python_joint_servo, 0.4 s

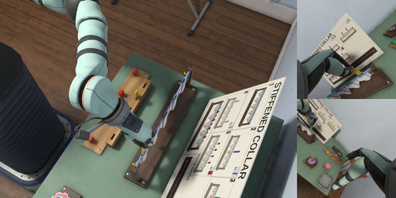R joints 156 93 -115 111 -105 90 -161, 468 -288 383, 0 0 -100, 100 0 0, 81, tips 13 -10 103, 18 89 104, 3 90 105. L joints 95 27 -62 65 73 -94 93, 688 27 182, 12 1 -99, -99 -13 -12, 0, tips 13 -34 104, 14 -45 106, 6 -37 53. Torso joints 204. Camera 819 -183 904, -22 40 -89, 88 48 0
right.servo_j([2.728, 1.624, -2.003, 1.944, -1.833, 1.564, -2.813])
right.gripper.move(0.081)
right.move_thumb(0.013, -0.010, 0.103)
right.move_index(0.018, 0.089, 0.104)
right.move_middle(0.003, 0.090, 0.105)
left.servo_j([1.665, 0.476, -1.085, 1.137, 1.275, -1.636, 1.627])
left.gripper.move(0.000)
left.move_thumb(0.013, -0.034, 0.104)
left.move_index(0.014, -0.045, 0.106)
left.move_middle(0.006, -0.037, 0.053)
torso.move(0.204)

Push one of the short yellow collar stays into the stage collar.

left.servo_j([1.627, 0.469, -1.100, 1.147, 1.231, -1.602, 1.638])
left.move_thumb(0.014, -0.043, 0.102)
left.move_index(0.015, -0.036, 0.102)
